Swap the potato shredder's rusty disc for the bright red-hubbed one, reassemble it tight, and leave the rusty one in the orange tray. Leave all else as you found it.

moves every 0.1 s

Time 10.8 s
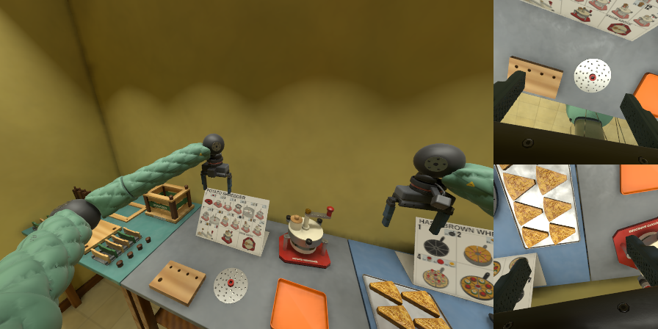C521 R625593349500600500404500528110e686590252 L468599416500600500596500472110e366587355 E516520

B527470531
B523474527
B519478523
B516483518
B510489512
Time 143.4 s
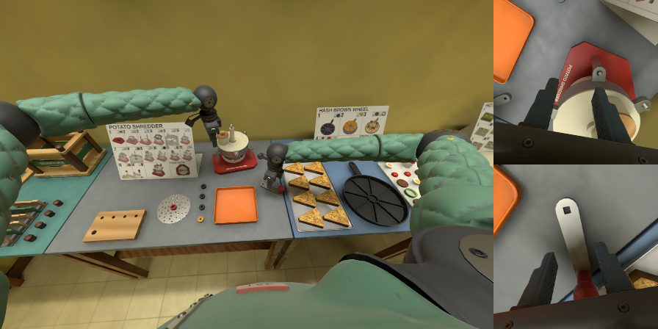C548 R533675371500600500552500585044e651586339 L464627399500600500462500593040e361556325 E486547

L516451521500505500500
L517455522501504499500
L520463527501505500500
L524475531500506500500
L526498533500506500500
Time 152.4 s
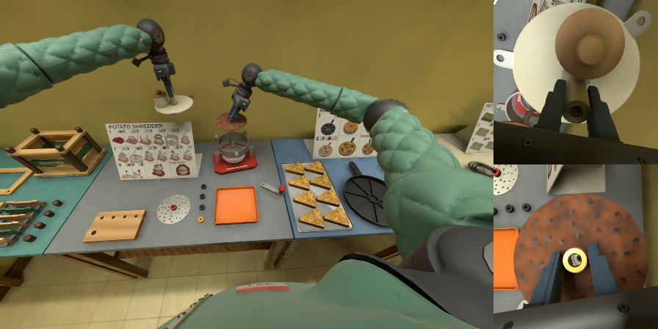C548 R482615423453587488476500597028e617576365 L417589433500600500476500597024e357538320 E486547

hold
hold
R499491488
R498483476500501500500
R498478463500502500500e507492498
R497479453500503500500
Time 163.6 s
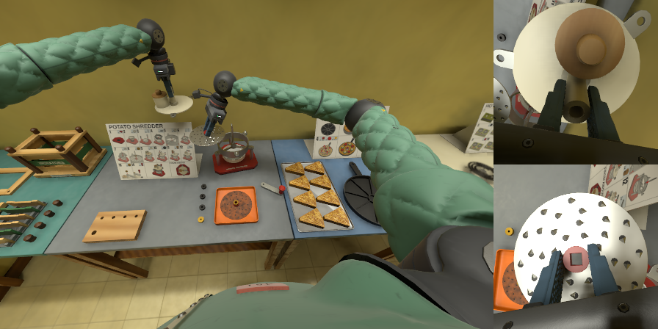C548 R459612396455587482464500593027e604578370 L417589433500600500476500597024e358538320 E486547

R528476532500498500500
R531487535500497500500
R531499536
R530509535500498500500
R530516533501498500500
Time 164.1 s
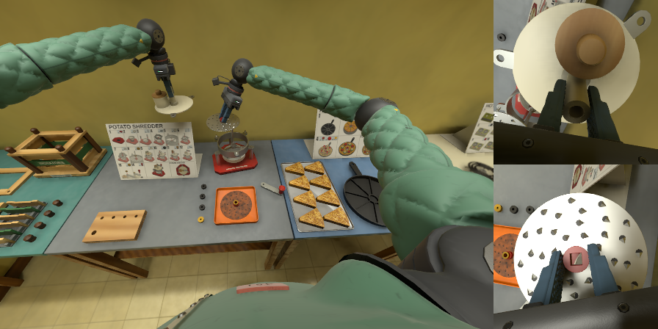C548 R474609414455587480460500592027e611576367 L417589433500600500476500597024e358538320 E486547

R525517528
R519513522501499500500
R511507512
hold
R500498498500500499500
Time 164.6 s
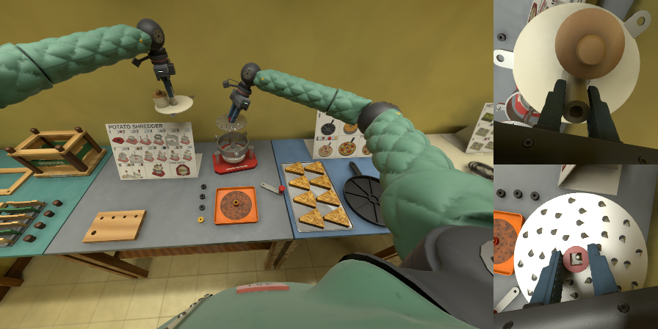C548 R483616423456587480458500591027e614578365 L417589433500600500476500597024e357538319 E486547

hold
hold
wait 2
R499498499
R498498498
hold
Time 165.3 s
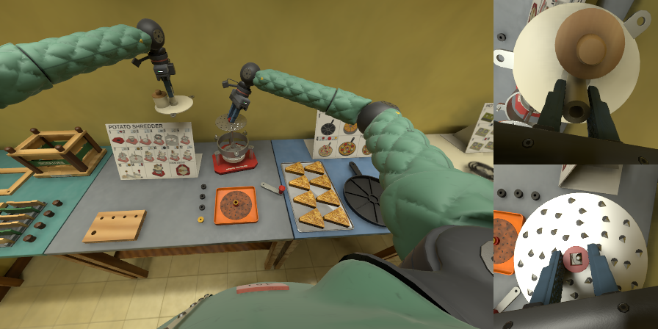C548 R482616423456588480458500591027e613578366 L417589433500600500476500597024e357538320 E486547

hold
hold
R500503499
R500508498500499500500
R500511498e490507503
R499511499e492506502
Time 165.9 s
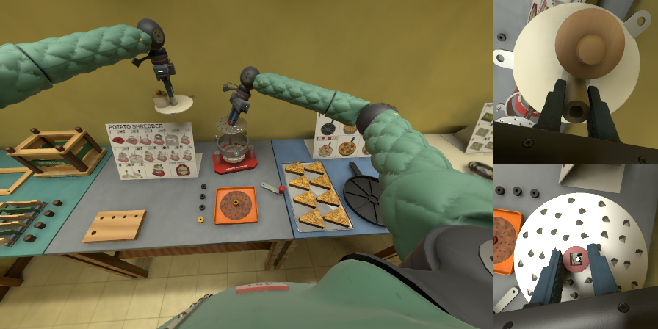C548 R482620423456588479458500591027e613579366 L417589433500600500476500597024e357538320 E486547

R499511499e491507502
R500512499
R500513498
R500514498
R499520499
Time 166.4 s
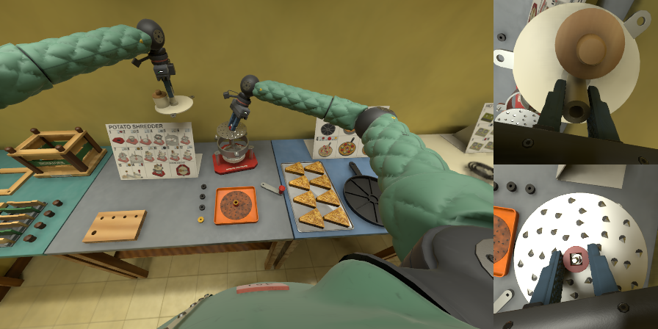C548 R482628423456588479458500591027e613583365 L417590433500600500476500597024e357538320 E486547

R499526499
R500530498
R500530498
R499527499
R500523499
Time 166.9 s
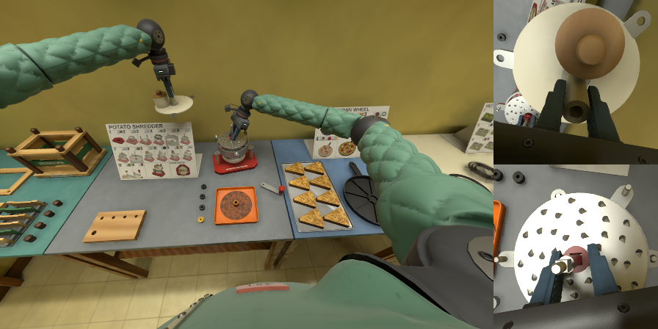C548 R482645423456588479458501591027e612590363 L417590433500600500476500597024e357538320 E486547

R500516498
R499511498
R499509499
R500507499
R500504499
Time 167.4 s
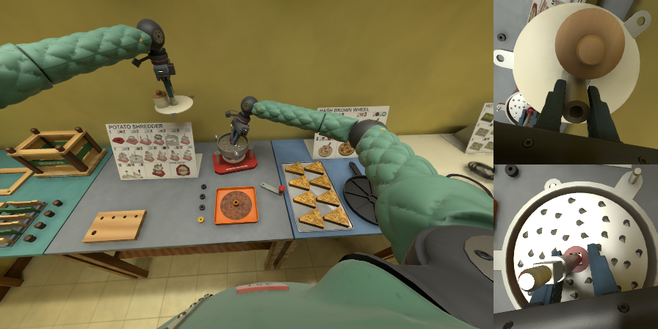C548 R482651423456588479458500591027e611593363 L417590433500600500476500597024e357538320 E486547

hold
hold
R500499498500500500514
R500499498500500500512
hold
hold
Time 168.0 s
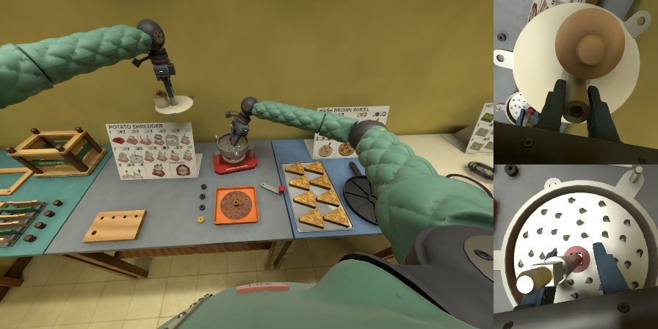C548 R482652423456588479458500591039e611594363 L417590433500600500476500597024e357538320 E486547

R500496499
R505487502
R510476504
R514468505
R513464505500500500503e501485504
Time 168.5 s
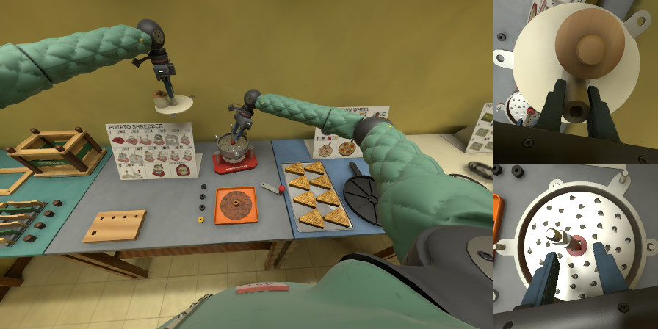C548 R486643425456587479458500591039e614590362 L417590433500600500476500597024e357538320 E486547

R510457504500501500500
R504453501
R500449499500502500495
R499448496500502500500
R501455484500503500500
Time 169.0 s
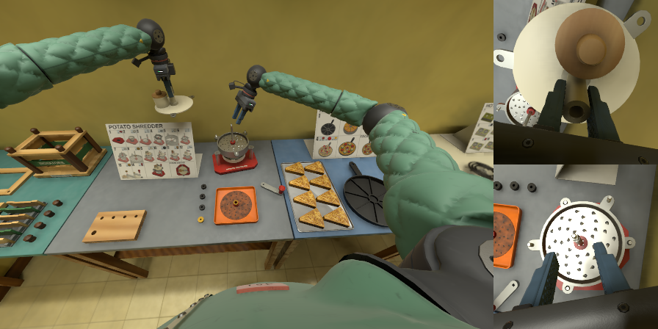C548 R489616425455587481461500592037e618579364 L417589433500600500476500597024e357538320 E486547

R502468471500504500500
R503495461500504500500
R503518457500503500500e513511491
R503531455e514515489
R503532458500502500500e512517489
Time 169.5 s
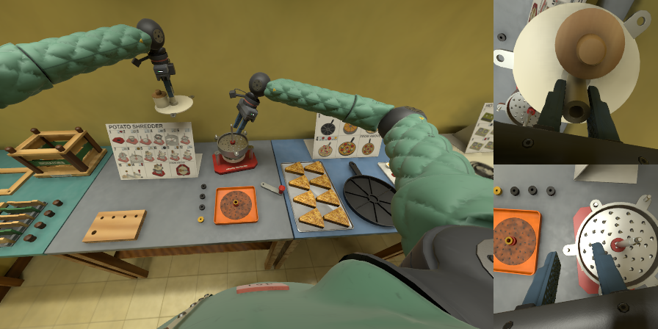C548 R490618407455588484466500594037e628579358 L417589433500600500476500597024e357538320 E486547

R503535457e512516489
R503533457500502500500e511516489
R503533456499502500500
R503532458499502500500
R503534457500502500500
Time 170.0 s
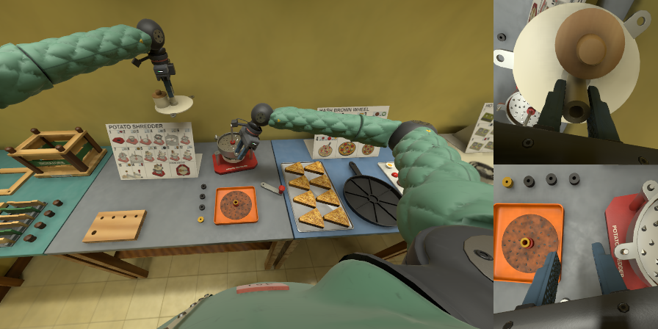C548 R492640382454588485470500595037e637586350 L417589434500600500476500597024e357538320 E486547

R503534457500503500500
R503533458
R503533458500502500500e505514491
R503533457500502500500e505516490
R503532458500502500500e503518490
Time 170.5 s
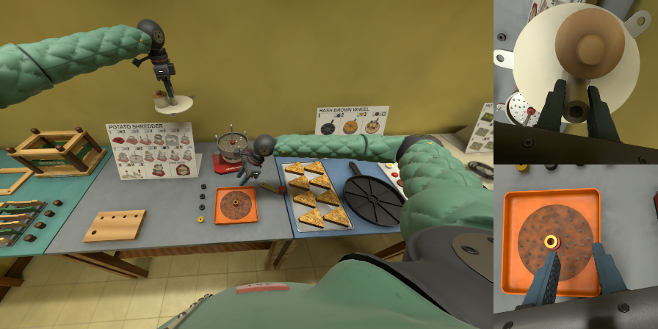C548 R494658360453587487474500597037e642594343 L417589434500600500476500597024e357538320 E486547

R502530461500502500500
R502524468500502500500
R501513481
R500504493
hold
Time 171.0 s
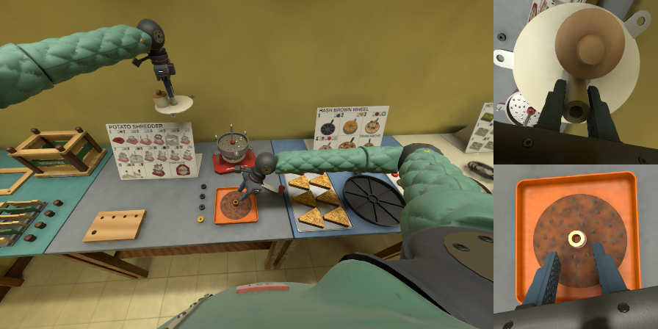C548 R495667349453587488476500597037e644600339 L417589434500600500476500597024e357539321 E486547

hold
R495506498
R491515496
R488520496
R487520496
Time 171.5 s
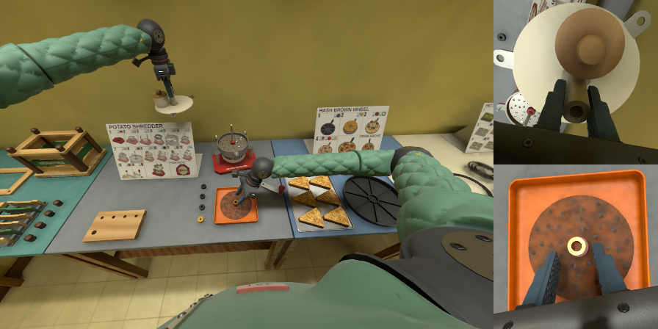C548 R491674348453587488476500597037e641604340 L417589434500600500476500597024e357539321 E486547

R488519496
R490517496
R494510496
hold
hold
R500499499500500500462
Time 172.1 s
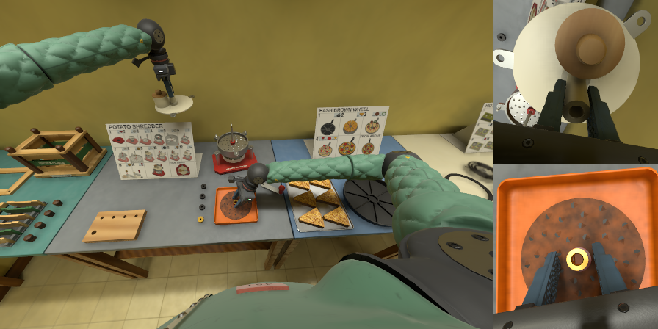C548 R488680347453587488476500597037e637609341 L417589434500600500476500597024e358538321 E486547

hold
hold
hold
hold
hold
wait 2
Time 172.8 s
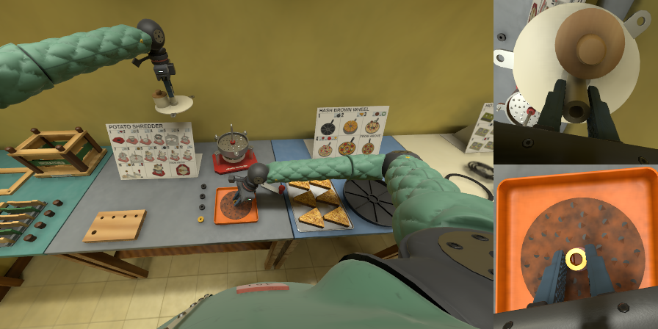C548 R488680347453587488476500597022e637609341 L417589434500600500476500597024e358538321 E486547

R499487499
R499476501e498489508
R499470507e497485510
R498467514e496484511
R497462524
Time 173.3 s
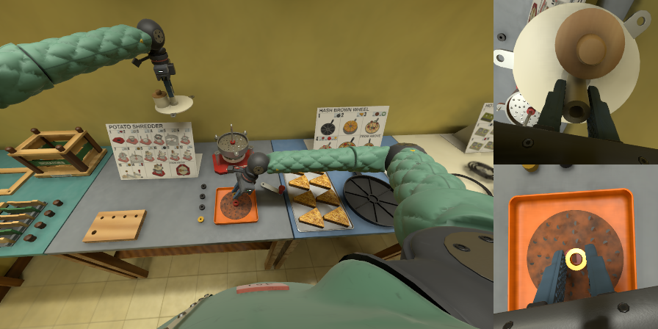C548 R487667352453587488476500597022e637603343 L417589434500600500476500597024e358538321 E486547

R497459531
R497456534
R496455534
R496455534
R497456533
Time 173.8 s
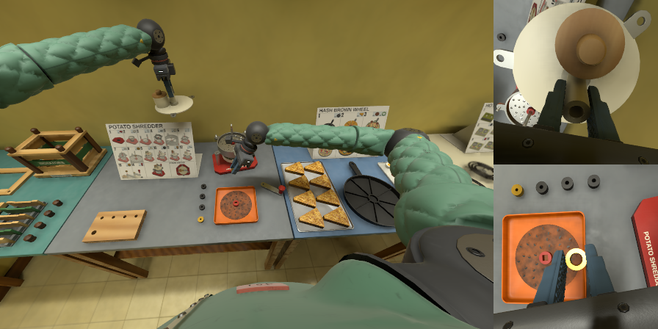C548 R486644371453587488476500597022e635593349 L417589434500600500476500597024e358538320 E486547

R496457533e488481515
R496457533
R496455535
R496456534
R496457534
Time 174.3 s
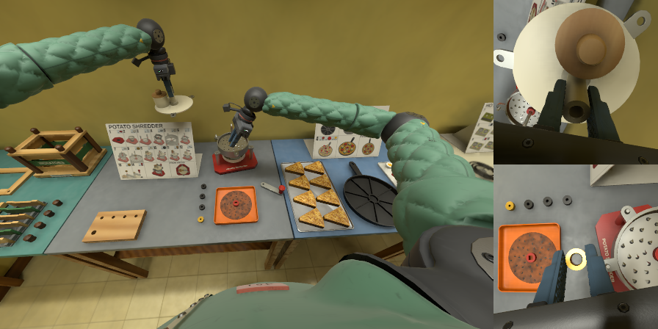C548 R485621390453587488476501597022e631582356 L417589434500600500476500597024e358538320 E486547

R496459534
R496466540
R496477547e474491516
R495497548e472498515
R495511548
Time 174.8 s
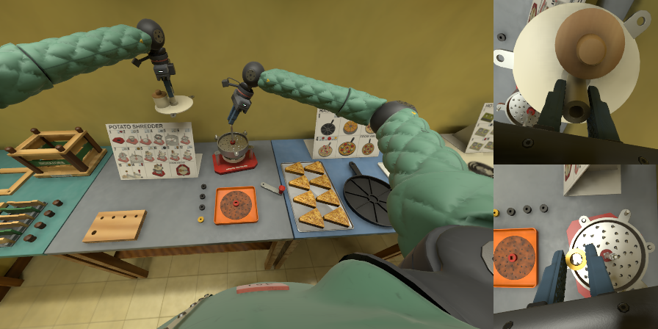C548 R483611414453587487476501597022e622576362 L417589434500600500476500597024e358538320 E486547

R496520537
R498518526
R499510511
R500502502
hold
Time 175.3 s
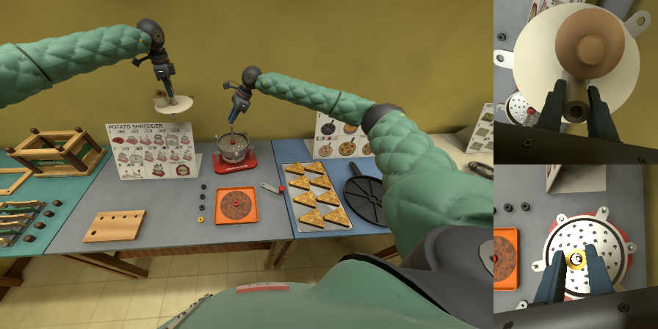C548 R482617423453587488476500597022e617579364 L417589433500600500476500597024e357538319 E486547

hold
R499504499
R500510499
R500513499
R500513499
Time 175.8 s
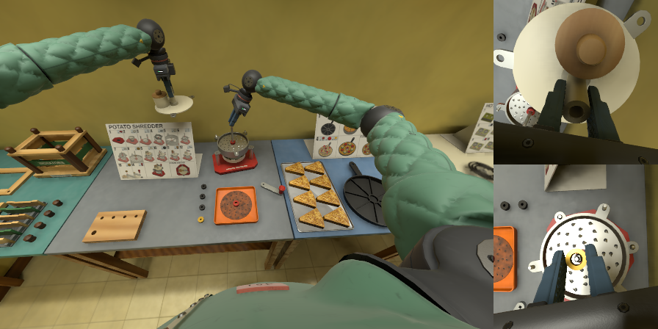C548 R482622424453587488476500597022e617581364 L417590433500600500476500597024e358538320 E486547

R499513498
R499513498
R500515498
R500518499
R500524499
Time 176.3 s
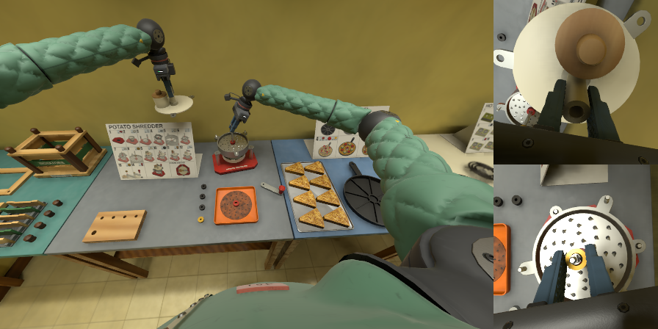C548 R482631424453587488476500597022e616585363 L417589433500600500476500597024e357538320 E486547

R499529498
R499528498
R500525499
R500518499
R499512498501500500500
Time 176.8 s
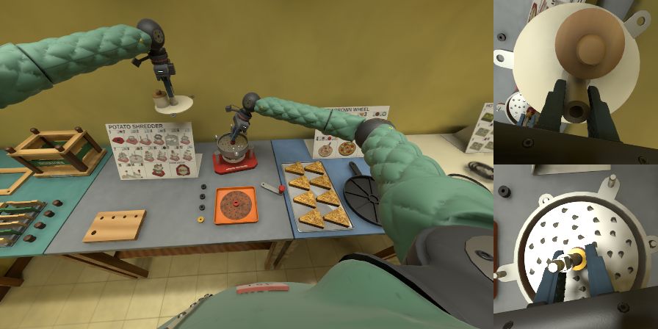C548 R482645424453587488476500597022e615591361 L417589433500600500476500597024e357538320 E486547

R499510498
R500508498
R500504499
hold
hold
R500499499500500499515
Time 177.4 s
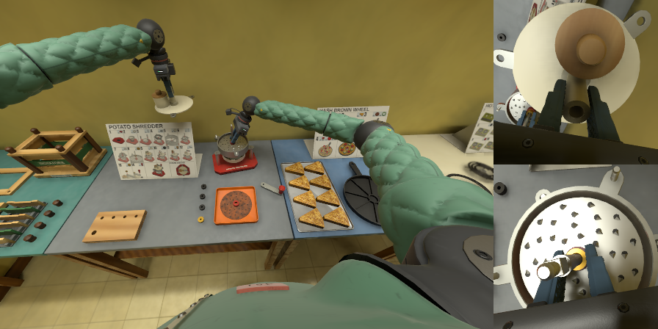C548 R482648424453587488476500597022e615593361 L417589433500600500476500597024e357538320 E486547

hold
hold
hold
R500496499
R505487500
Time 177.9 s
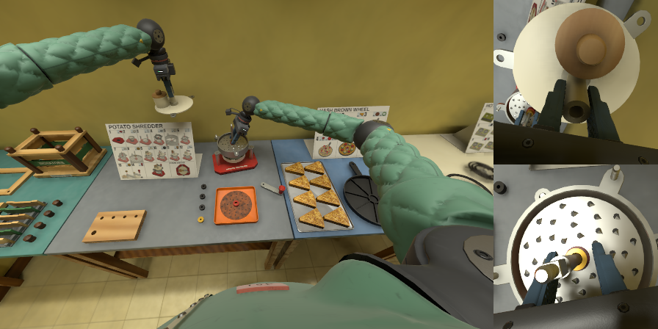C548 R482648423453588488476500597037e615593361 L417589433500600500476500597024e357538320 E486547

R511477502e502490502
R515469502
R514464502500501499507
R510458502501504498500
R506454500501507496500 L502499498
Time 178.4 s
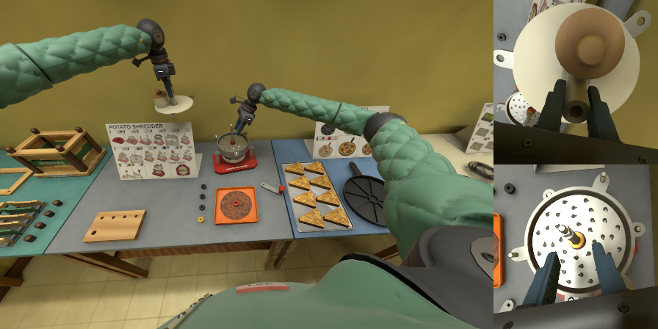C548 R488634425454588489478500597037e621584361 L417589433500600500476500597024e357538320 E486547

R506451496501511493500 L514502496
R509455491501513491500 L529504494
R517483480501514491500 L541506493
R525512470500514491500 L547508492
R528531466499512492500 L550509492
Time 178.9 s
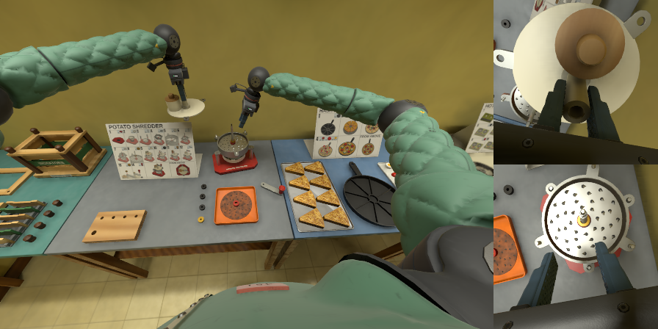C548 R495618420465594500500500600044e628574359 L431593431500600500476500597024e363540324 E486547

R526534467499510493500e516507489 L549508493
R524536468499510493500 L548509493
R524537467499510493500 L548510492
R523536466499510493500 L547509491
R524535467499510494500 L546508491
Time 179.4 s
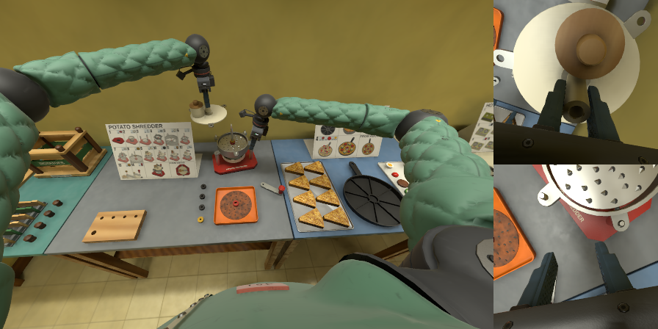C548 R510640401479598505521500598044e638578351 L460599427500600500476500597024e374543332 E486547

R524535467498510494500 L547509492e535506519
R525536467498510493500e511511489 L547510492
R525535468498509493500e509509490 L539508493
R524535467497510494500 L530507494
R523535466497510494500 L515504496
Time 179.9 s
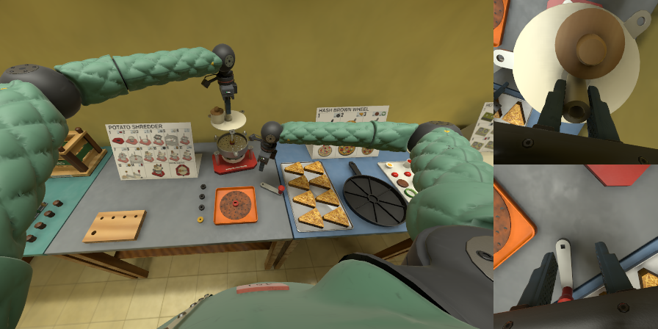C548 R523660384491600504539500592044e646584343 L482605424500600500476500597024e387544339 E486547

R524534467497510494500
R521531470497509494500
R517525475498507495500 L499497498
R510514485
L500498499
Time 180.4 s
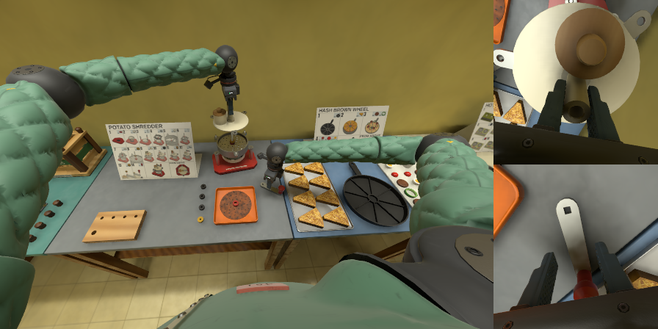C548 R533675370500600500552500586044e651589337 L483606424500600500476500597024e388544340 E486547

hold
hold
hold
hold
hold
L499496498
